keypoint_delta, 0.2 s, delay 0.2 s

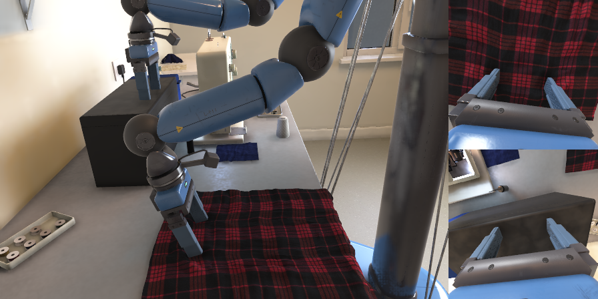R -218 230 921, 0 100 0, -8 0 -100, 94. L -82 432 556, 31 95 -2, -5 0 -100, 94. Camera 449, -3 42 91, 100 6 0

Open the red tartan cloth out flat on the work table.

R498501499501500501501500501 L443503502493501500492502500
